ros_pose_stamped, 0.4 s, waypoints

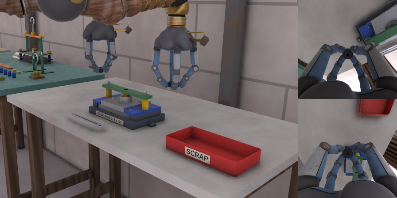R 639 -273 146, -1 0 -100, -74 68 0, 30, tips 0 -25 178, 26 0 179, 0 25 178, -24 0 178. L 611 85 147, 0 -1 -100, 21 -98 1, 29, tips 0 25 179, 23 0 179, -1 -23 178, -25 1 178. Camera -178 -999 392, 67 69 -27, 72 -69 2
right_pose: {position: {x: 0.6394, y: -0.2727, z: 0.1461}, orientation: {x: 0.402, y: -0.916, z: -0.001, w: 0.003}}
right_gripper: {position: 0.0299}
right_thumb: {thumb_x: 0.0000, thumb_y: -0.0250, thumb_z: 0.1780}
right_index: {index_x: 0.0259, index_y: -0.0001, index_z: 0.1785}
right_middle: {middle_x: 0.0004, middle_y: 0.0245, middle_z: 0.1783}
right_ring: {ring_x: -0.0237, ring_y: -0.0001, ring_z: 0.1779}
left_pose: {position: {x: 0.6110, y: 0.0852, z: 0.1468}, orientation: {x: 0.994, y: 0.106, z: 0.000, w: 0.003}}
left_gripper: {position: 0.0286}
left_thumb: {thumb_x: 0.0000, thumb_y: 0.0248, thumb_z: 0.1792}
left_index: {index_x: 0.0232, index_y: -0.0005, index_z: 0.1786}
left_middle: {middle_x: -0.0008, middle_y: -0.0234, middle_z: 0.1778}
left_ring: {ring_x: -0.0251, ring_y: 0.0008, ring_z: 0.1785}

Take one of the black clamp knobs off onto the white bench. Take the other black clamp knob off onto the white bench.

right_pose: {position: {x: 0.6829, y: -0.3284, z: 0.0861}, orientation: {x: 0.159, y: -0.987, z: 0.000, w: -0.001}}
right_gripper: {position: 0.0158}
right_thumb: {thumb_x: 0.0000, thumb_y: -0.0057, thumb_z: 0.1675}
right_index: {index_x: -0.0015, index_y: 0.0018, index_z: 0.1631}
right_middle: {middle_x: 0.0014, middle_y: -0.0034, middle_z: 0.1613}
right_ring: {ring_x: 0.0000, ring_y: -0.0021, ring_z: 0.1650}
left_pose: {position: {x: 0.6379, y: 0.1564, z: 0.0968}, orientation: {x: 1.000, y: -0.021, z: 0.000, w: -0.001}}
left_gripper: {position: 0.0141}
left_thumb: {thumb_x: 0.0000, thumb_y: 0.0041, thumb_z: 0.1677}
left_index: {index_x: -0.0050, index_y: 0.0014, index_z: 0.1616}
left_middle: {middle_x: 0.0002, middle_y: 0.0026, middle_z: 0.1618}
left_ring: {ring_x: 0.0026, ring_y: 0.0029, ring_z: 0.1620}
